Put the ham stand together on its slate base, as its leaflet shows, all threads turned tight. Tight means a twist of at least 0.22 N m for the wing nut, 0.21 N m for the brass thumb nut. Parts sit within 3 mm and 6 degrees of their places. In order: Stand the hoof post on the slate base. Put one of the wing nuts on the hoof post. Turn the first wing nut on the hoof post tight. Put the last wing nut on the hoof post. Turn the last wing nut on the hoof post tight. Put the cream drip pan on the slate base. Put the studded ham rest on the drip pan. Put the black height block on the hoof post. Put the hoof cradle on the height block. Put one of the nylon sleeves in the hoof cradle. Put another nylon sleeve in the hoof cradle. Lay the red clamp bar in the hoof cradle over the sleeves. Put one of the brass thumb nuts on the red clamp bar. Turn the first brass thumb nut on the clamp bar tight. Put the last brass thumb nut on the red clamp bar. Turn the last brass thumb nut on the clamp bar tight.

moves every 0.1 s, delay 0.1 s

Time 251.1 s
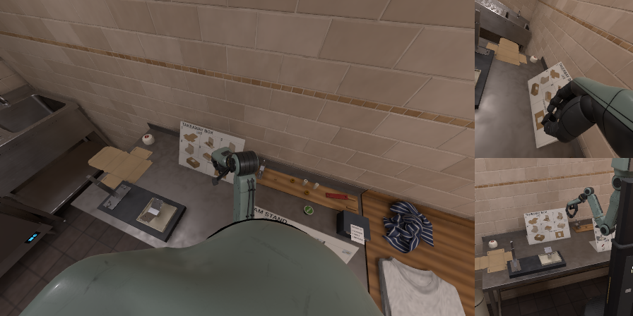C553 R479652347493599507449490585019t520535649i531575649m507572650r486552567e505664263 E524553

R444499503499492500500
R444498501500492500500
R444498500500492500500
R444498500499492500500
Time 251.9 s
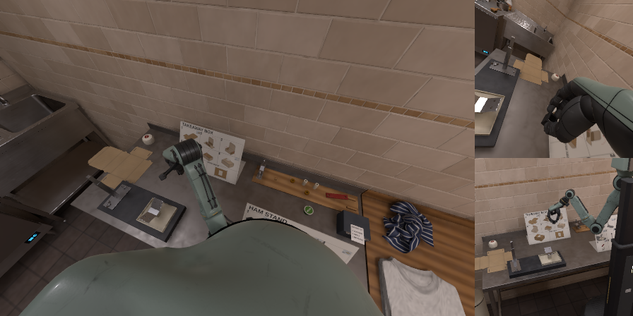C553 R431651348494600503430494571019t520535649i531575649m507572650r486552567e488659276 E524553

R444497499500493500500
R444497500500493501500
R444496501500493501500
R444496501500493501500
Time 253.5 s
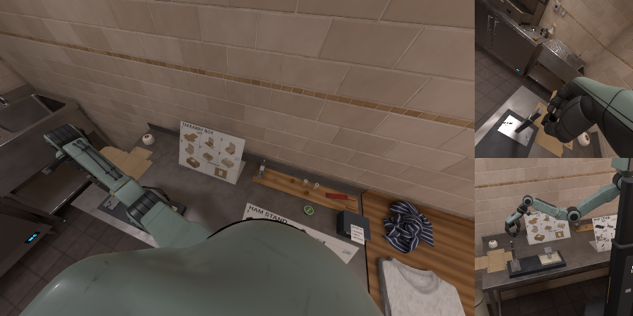C553 R335645344498600503408497539019t520535649i531574649m508572650r486552567e435620290 E524553

R484507496501498501500
R495506499
hold
hold
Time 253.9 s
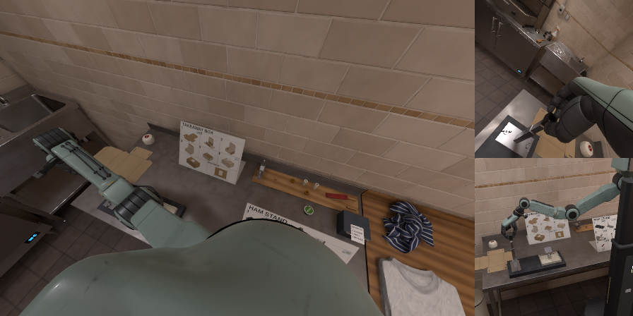C553 R329647342498600504407496536019t520535649i531574649m508572650r486552567e430615289 E524553

R500500500
hold
hold
R500501500501498499500
R500502499501495499500
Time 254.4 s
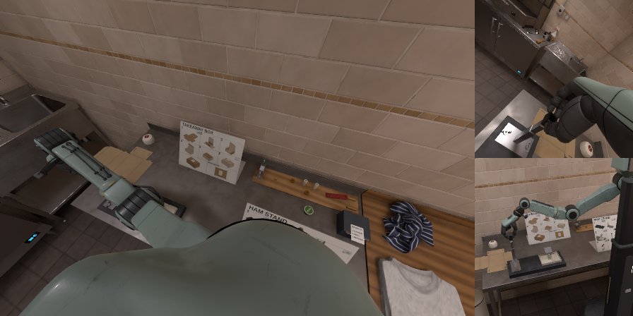C553 R329647342497600504407496536019t520535649i531574649m508572650r486552567e430615289 E524553

R499502498501494498500
R499503499501495498500
R499504499500496499500
R500504499
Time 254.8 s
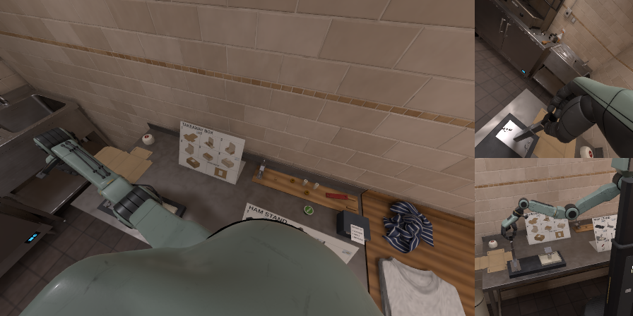C553 R328648342499600506404498529019t520535649i531574649m508572650r486552567e429613290 E524553

R501503500500499500500
R501504500
R501505500
R500506499
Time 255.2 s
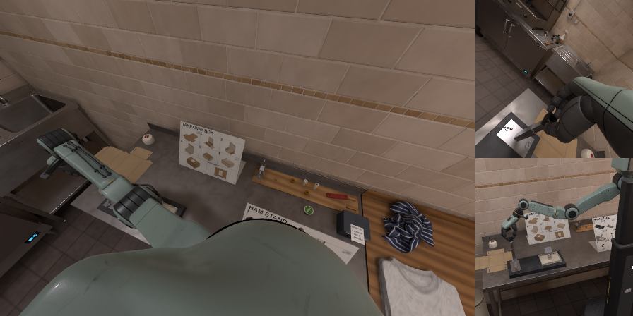C553 R328650342500600506404498526019t520535649i531574649m508572650r486552567e429613290 E524553

R500506500
R500505500
R500505499
R500505499
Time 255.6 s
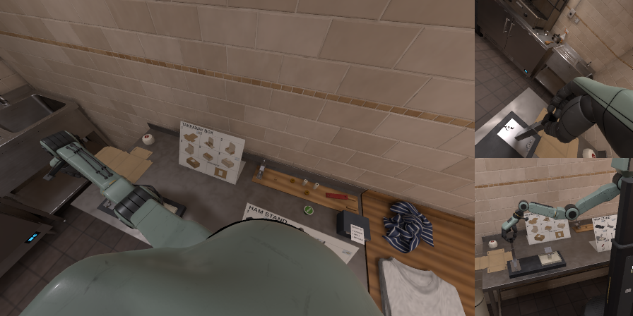C553 R328652342500600506404498526019t520535649i531574649m508572650r486552567e430614290 E524553

R500505499
R500505499
R500506499
R500506500
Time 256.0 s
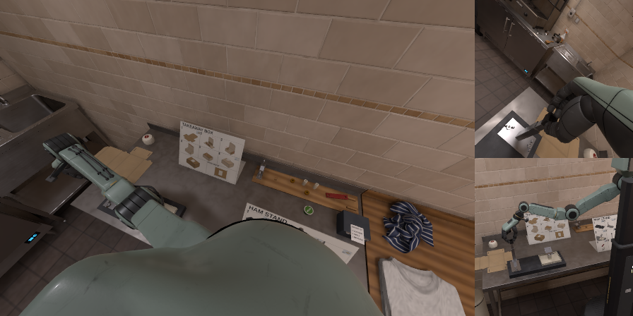C553 R328655341500600506404498526019t520535649i531574649m508572650r486552567e430615290 E524553

R500505500
R500504499t504535487i497483494
R500505499
R500505499
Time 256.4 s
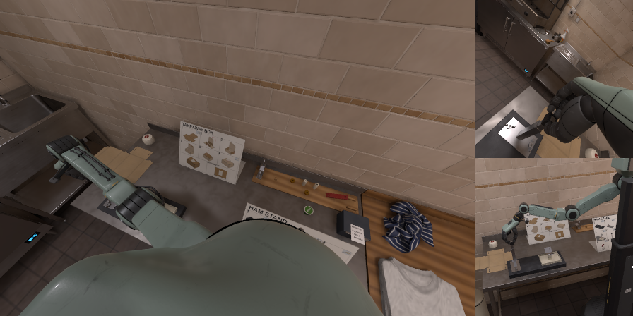C553 R328657342500600506404498526019t520535649i531574649m508572650r486552567e430615289 E524553

R500505499
R500506499
R500506499
R500506499
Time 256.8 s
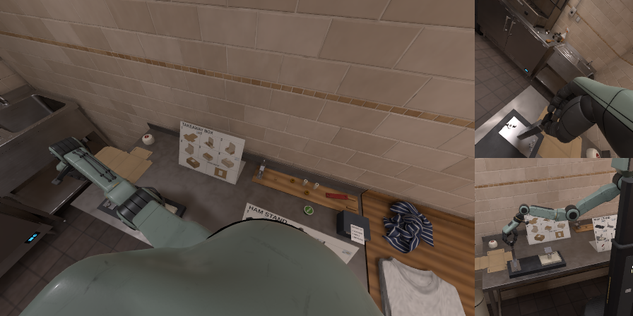C553 R328659342500600506404498526019t520535649i531574649m508572650r486552567e431616289 E524553

R500505499
R500505499
R500505499
R500506499
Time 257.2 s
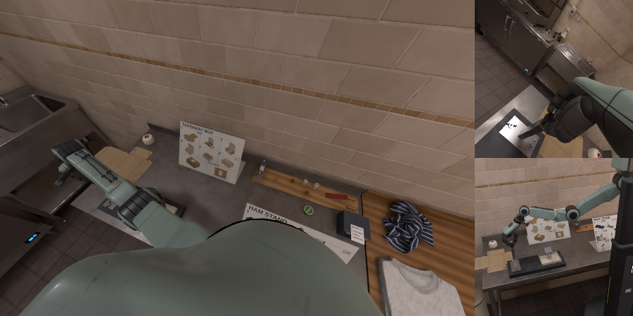C553 R328662342500600506404498526019t520535649i531574649m508572650r486552567e431616289 E524553

R500506499
R500506499
R500506499
R500506499
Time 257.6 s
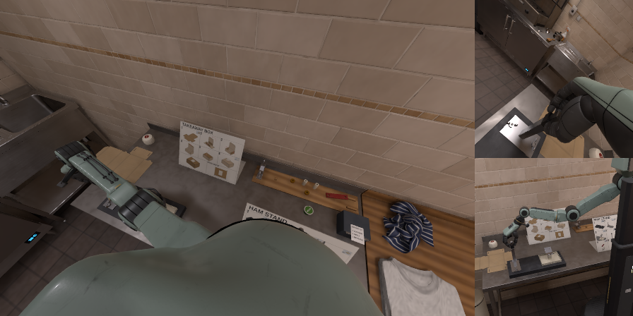C553 R328664342500600506404498526019t520535649i531574649m508572650r486552567e431617289 E524553

R500504499
hold
hold
R500500500
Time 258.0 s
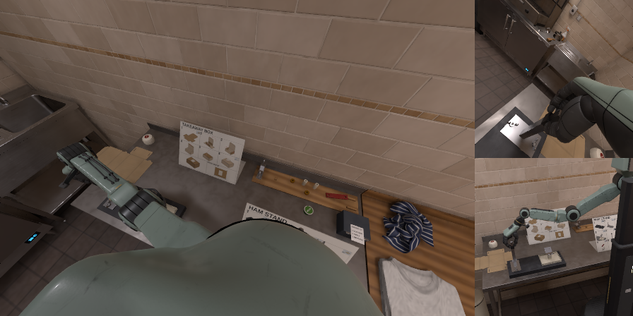C553 R328666342500600506404498526019t520535649i531574649m508572650r486552567e431617289 E524553

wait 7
Rt502525492i498488496m500488495
R500501499t501507498i499496499m500496499
R500502499t500499500i500501500m499500500
Rm499501500
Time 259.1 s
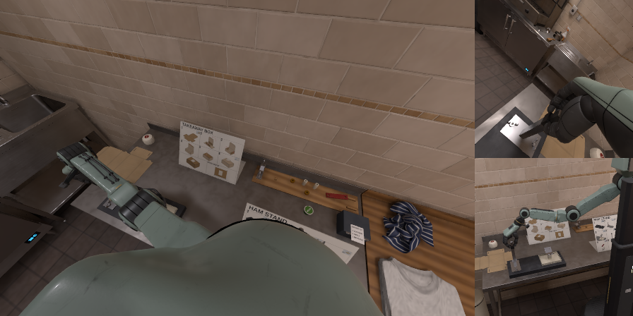C553 R328666342499600506404498526021t520533649i530575649m508572650r486552567e431617289 E524553

Ri500501500m500501500
Rt500500499i500501500m500501500
Rt500498500i500503500m500503500
Rt500494500i500508500m500510499r500498504
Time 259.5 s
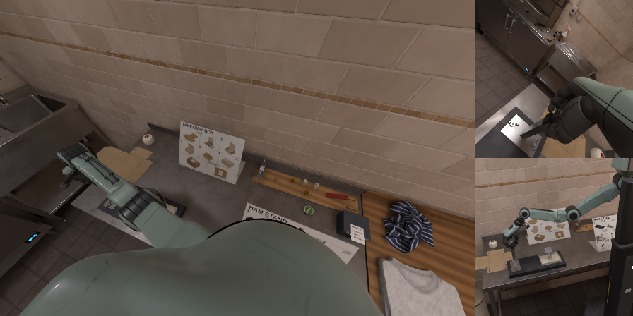C553 R328666341500600506404498526024t520532649i530576650m508574650r486552567e431617289 E524553

Rt500492500i500511500m501513499r500499506
Rt500491500i500512501m501513500r501499506
Rt500491500i500512500m500511500r501499507
Rt500491500i500511500m500510500r500499506
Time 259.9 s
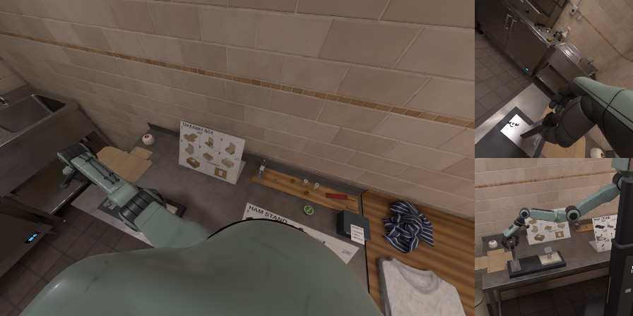C553 R328666341500600506404498526046t520523649i531589650m508588650r486551573e431617289 E524553

Ri500507500r500498505
Ri500502500r500499503
hold
hold
hold
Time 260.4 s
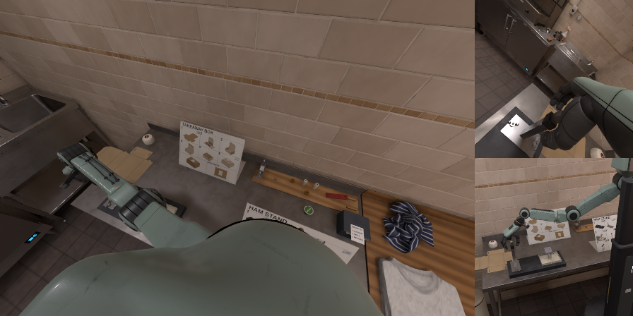C553 R328666341500600506404498526062t520516649i531597650m508597650r487549579e431617289 E524553

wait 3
R500499500
R500494500e499493500
R500486500e499485500
R500478500e500480500
R501475499e500479500
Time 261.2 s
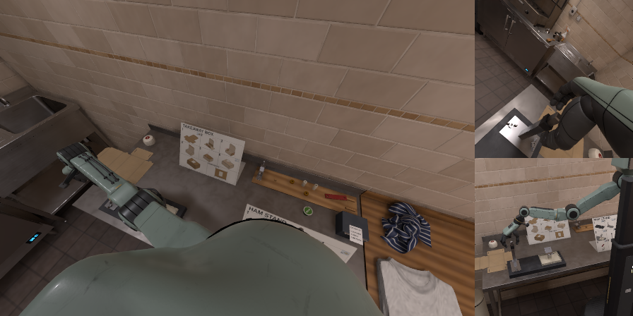C553 R328666342500600506404498526062t520516649i531597650m508597650r487549579e431618289 E524553

R501474499e499478500
R501477500e499478500
R500483500e500479500
R500492500e500485500
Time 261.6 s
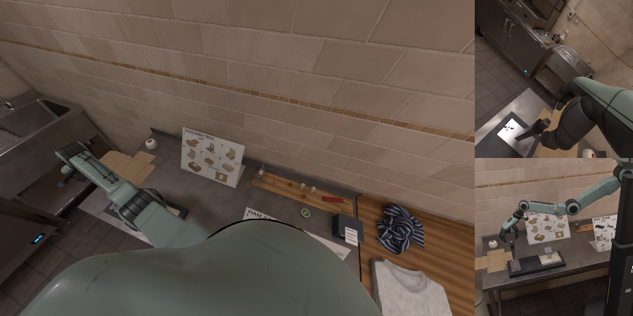C553 R328664342500600506404498526062t520516649i531597650m508597650r487549579e431618289 E524553

hold
hold
hold
hold
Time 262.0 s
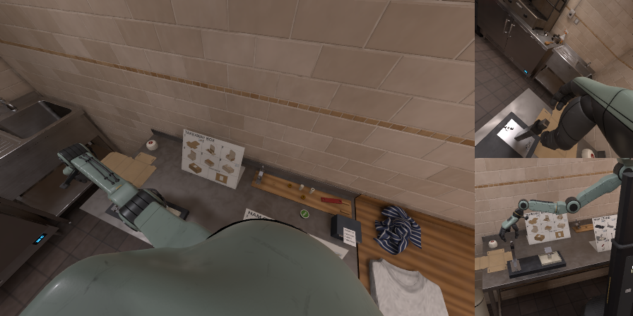C553 R328666341500600506404498526062t520516649i531597650m508597650r487549579e431617289 E524553

R509498503501499500500
R518498506502499501500
R529499509502499502500
R538499510502498503500
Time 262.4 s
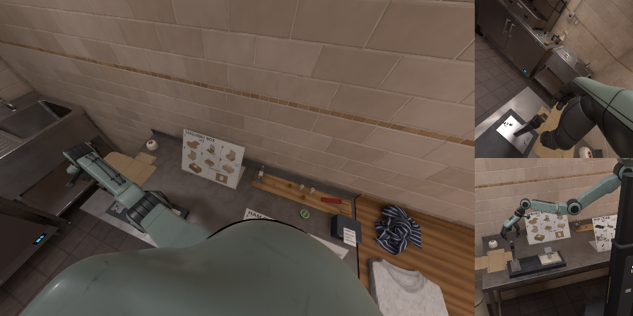C553 R334666343498600508403497525062t520516649i531597650m508597650r487549579e435621289 E524553

R546500512503498503500
R551502512503498503500
R553504511503498503500
R554505511503498502500
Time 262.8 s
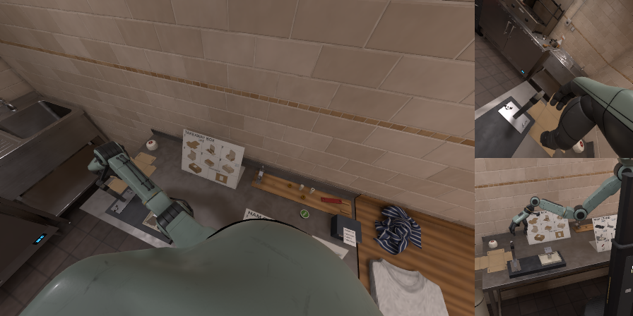C553 R354666348492599513403490522062t520515649i531597650m508597650r487549579e449637287 E524553

R553506510503498502500
R553507510503498502500
R553507510503499501500
R553507509503499501500
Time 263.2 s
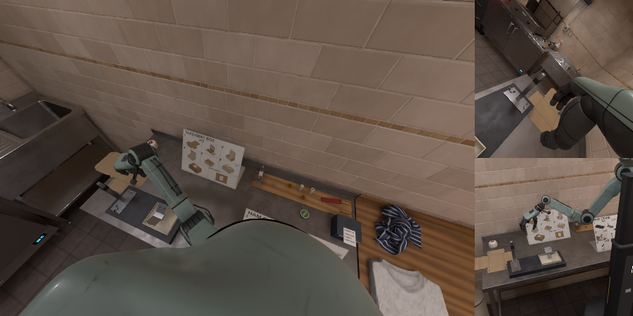C553 R377668353488598518403484519062t520516649i531597650m508597650r487549579e466649284 E524553

R553507508503499501500
R554507508503499500500
R554506508503499500500
R553506509503499500500
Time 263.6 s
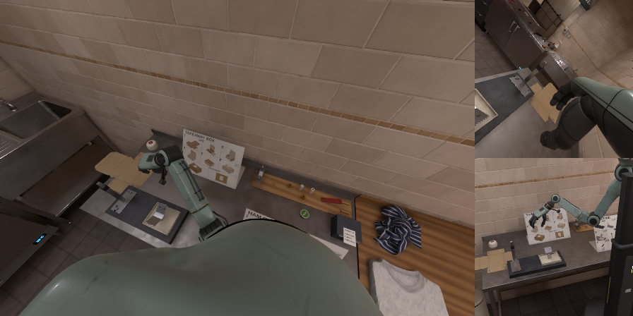C553 R401671357485596523403481516062t520515649i531597650m508597650r487549579e480656279 E524553

R553506509502500499500
R553506508501500499500
R552506509501500499500
R552505509501500498500
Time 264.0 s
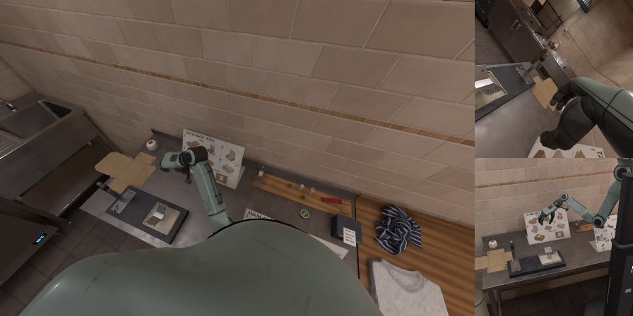C553 R424673360485595526403480515062t520515649i531597650m508597650r487549579e491660274 E524553

R553505509
R553505510500500498500
R553506510500500497500
R553506509499501496500
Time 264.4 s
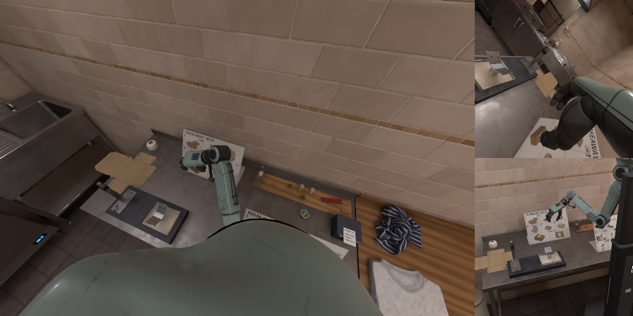C553 R447675364486595528403482514062t520515649i531597650m508597650r487549579e499662272 E524553

R553507509498501496500
R553507509497500496500
R552509508497500496500
R552510508496501496500
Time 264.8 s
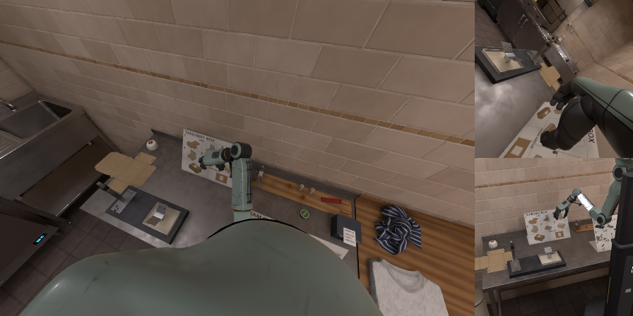C553 R471678367491596525402486515062t520515649i531597650m508597650r487549579e505661274 E524553

R553511507495501496500
R552512507495501496500
R551514507495501496500
R551516508495502496500
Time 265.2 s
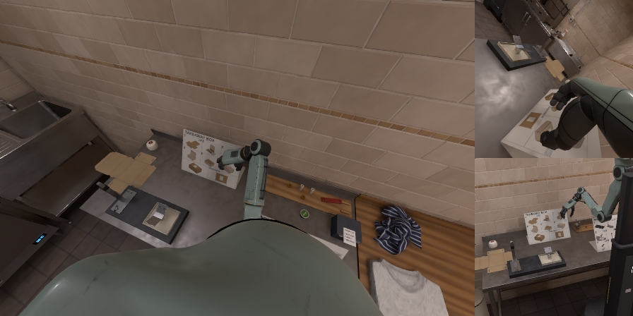C553 R494683370495598519402492517062t520515649i531597650m508597650r487549579e511659279 E524553

R549518509495503496500
R548522510496503497500
R545526512497505498500
R541530514498506498500
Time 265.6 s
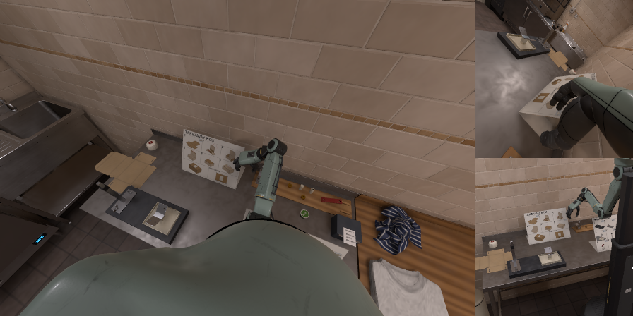C553 R515693374499599513402497521062t520515649i531597650m508597650r487549579e519656285 E524553

R537534515500507498500
R534537515501508498500
R529537512502507498500
R524535510502507497500
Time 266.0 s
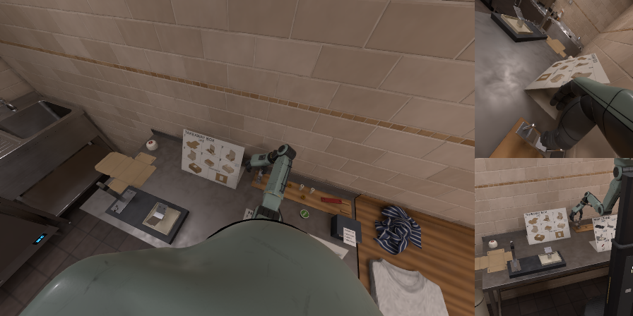C553 R532708380502599511405498531062t520515649i531597650m508597650r487549579e526652289 E524553

R516529506502505497500
R507521503
R502512501501501499500
hold
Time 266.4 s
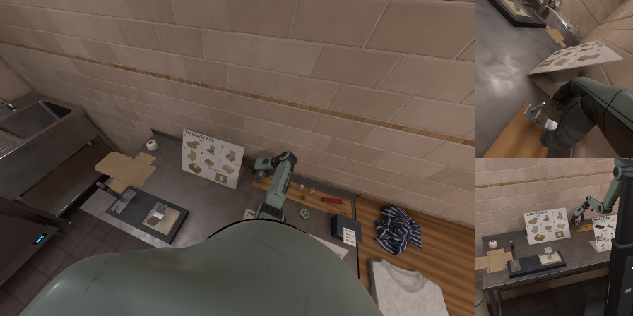C553 R538720382505599513407500536062t520515649i531597650m508597650r487549579e528651291 E524553

hold
R500500500
R500501500t500503500i500499500m500499500
R500507500t500506500i500495500m500495500
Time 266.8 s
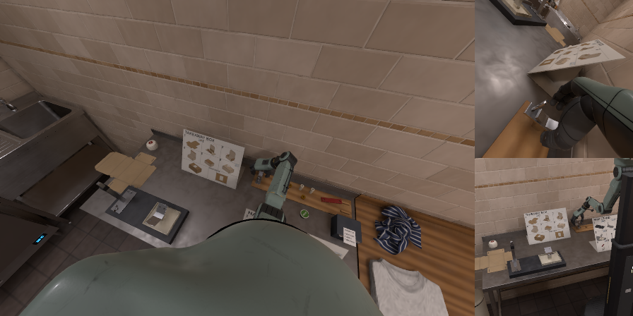C553 R538720382505599513407500537062t520516649i531597650m508597650r487549579e528651291 E524553

R500513501
R500517501t500505500i500495500m500495500
R500518500t500504500i500495500m500495500
R500516500i500495500m500495500
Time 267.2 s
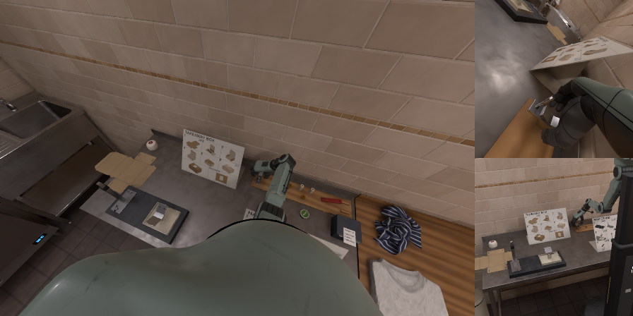C553 R538726382505599513407500537050t520522649i530591650m508591650r487549579e529650292 E524553

R500513500t500503500i500495500m500495500
R500508500500501500500t500504500i500495500m500495500
Rt500504500i500495500m500495500
R500500500t500504500i500495500m500495500
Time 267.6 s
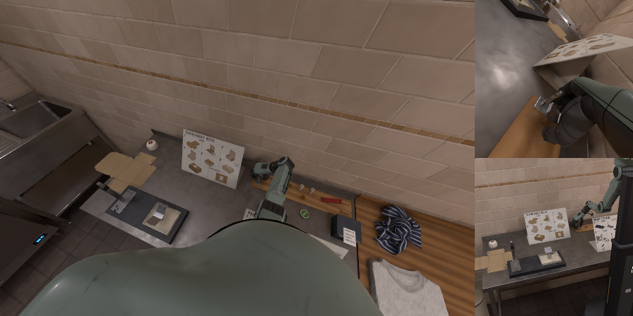C553 R538731382505599513407500538040t520526649i530585650m508585650r487549579e530649294 E524553

Rt500504500i500495500m500495500
Rt500504500i500495500m500495500
Rt499504500i500495500m500495500
Rt499505500i500495500m500495500
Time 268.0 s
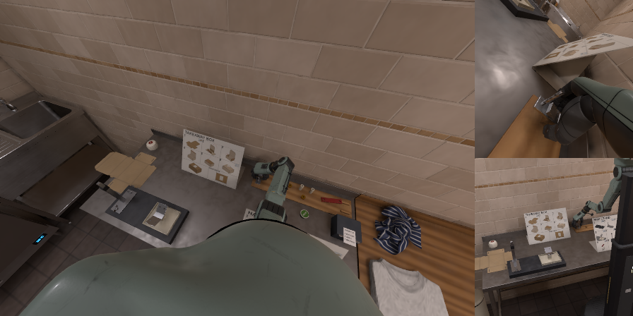C553 R538731382505599513407500538029t520530649i530578650m508579650r487549579e530649294 E524553

Rt500505500i500495500m500495500
Rt500505500i500495500m500498500
Rt501506499i500497499m500498499
Rt502519494i499492497m499492496r500500497
Rt503531488i498486494m499486493r500500496
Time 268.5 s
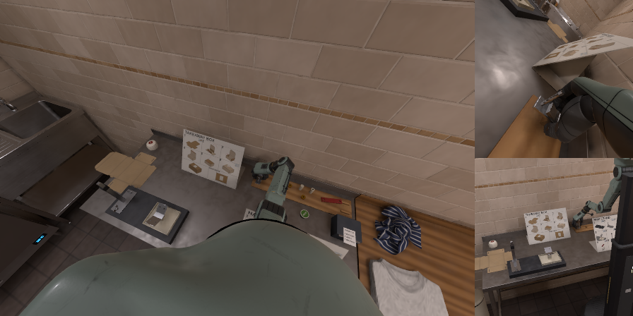C553 R538731382505599513407500538023t519533649i531575651m508576650r487549579e530649294 E524553

Rt504534487i497483494m499484493
Rt504534487i497482494m499483493r500500497
Rr500500497
Rr500500497
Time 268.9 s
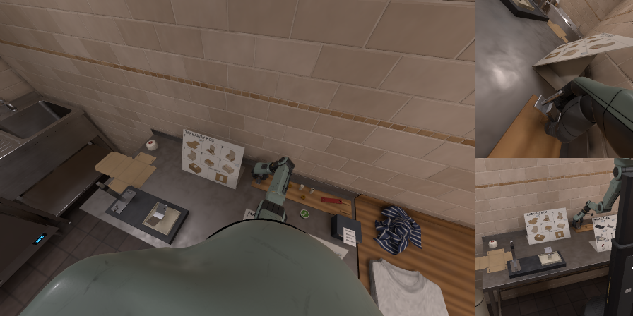C553 R538731382505599513407500538020t519536648i530574650m508575649r487549575e530649294 E524553

R500495500r500501497
R500486500r500501497
R499475499
R496465498500499500500r500501497
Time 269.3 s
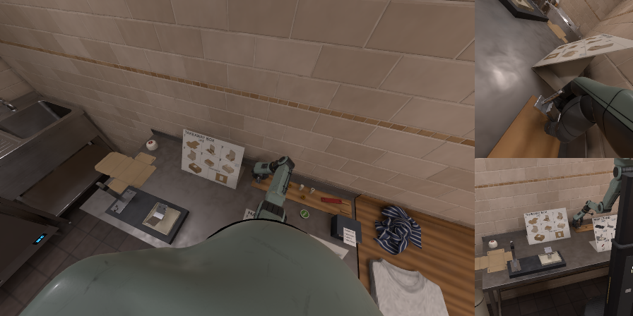C553 R538729382505599513407500538019t519535648i530574650m508574650r487550571e529650292 E524553

R490459496499499500500
R481457492497498500500
R472458490496497501500r500501498
R465461488496496501500
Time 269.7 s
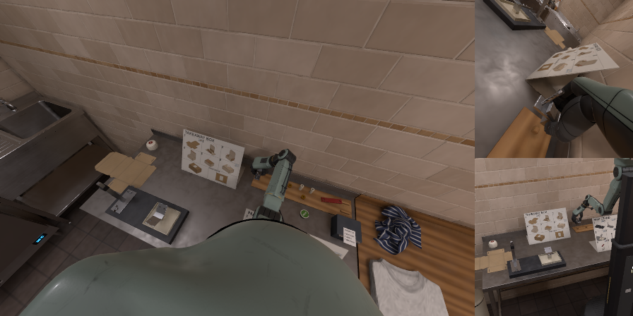C553 R533712380506599512407501536019t519535648i530574650m508574650r487550569e526653289 E524553

R461465487496496500500
R458469486497496500500
R456472487497496501500
R453476487498496501500
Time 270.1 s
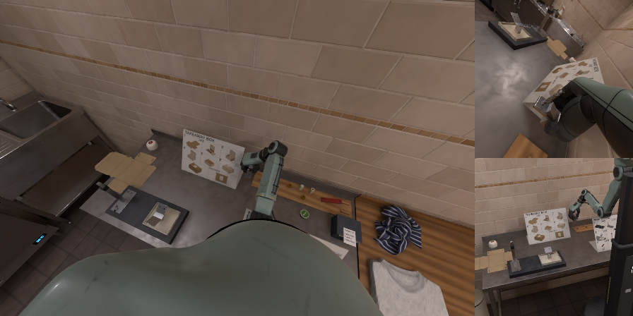C553 R517697374505600507405503531019t519535648i530574650m508574650r487551567e519656285 E524553

R451479488
R450482488500498501500
R449484490501498502500
R449486491502499503500
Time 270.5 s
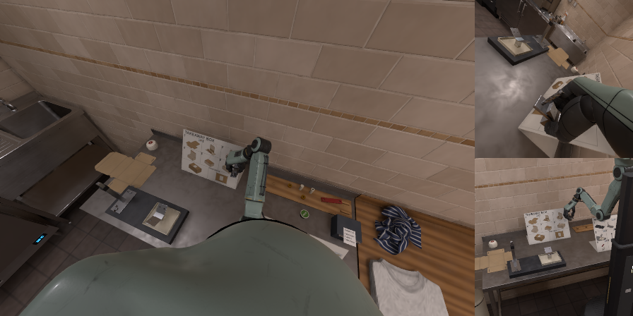C553 R496688369505600506404503527019t519535648i530574650m508574650r487551567e511658282 E524553

R449488492503499503500
R449488493503499503500
R448489492502499503500
R448490493502500503500
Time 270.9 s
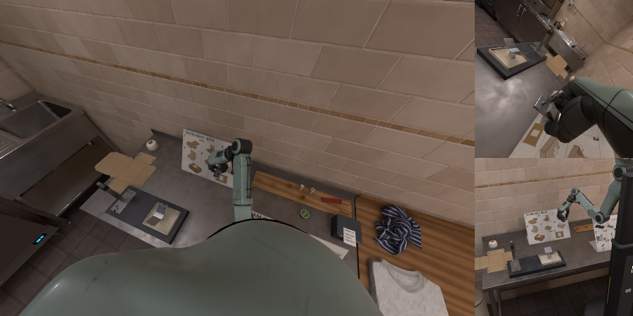C553 R473682366502599510403499525019t519535648i530574650m508574650r487551567e504660279 E524553

R448490493502500502500
R448490493502500502500
R448489494502500502500t503534487
R448490494
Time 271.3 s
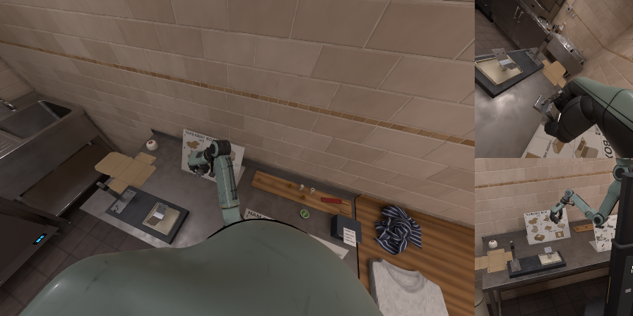C553 R449679363499599513403496525019t519535648i530574650m508574650r487551567e497660277 E524553

R448490493501501502500
R448490493
R448490493
R448490492
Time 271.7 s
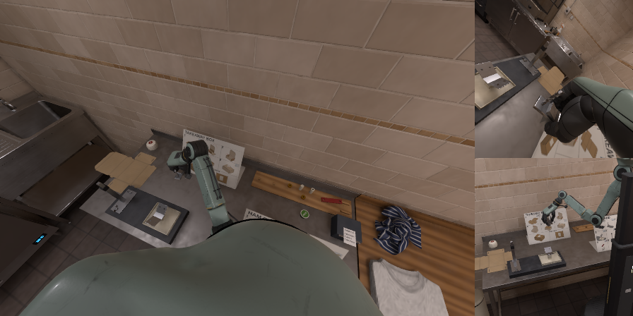C553 R426675360498599514404495526019t519535648i530574650m508574650r487551567e489658279 E524553

R448490491501501500500
R448491491
R448490491500500500500
R448490491500501500500
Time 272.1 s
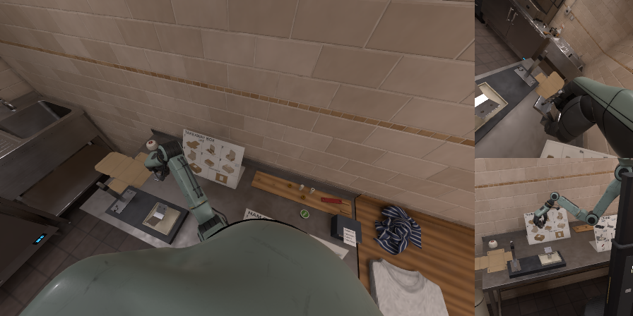C553 R403672357499599514404495527019t519535648i530574650m508574650r487551567e478654282 E524553

R448490492500501500500
R448490492500501500500
R448490492500502499500
R448491492500502499500
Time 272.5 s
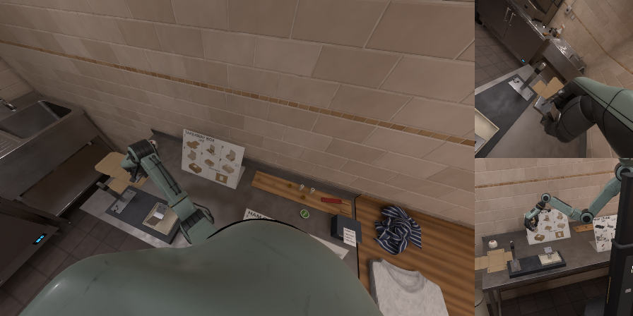C553 R380668353501599513404497528019t519535648i530574650m508574650r487551567e464647285 E524553

R448490492500502500500
R448490491500503500500
R448489490501503500500
R449489489501503500500
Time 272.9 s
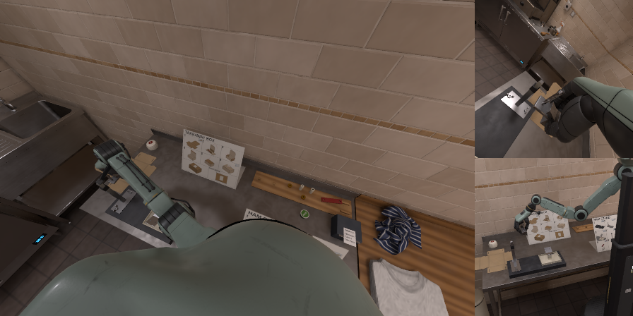C553 R357665349503599512405499532019t519535648i530574650m508574650r487551567e448637287 E524553

R451489488501503500500
R456489487502502500500
R466493488502501500500
R480501493
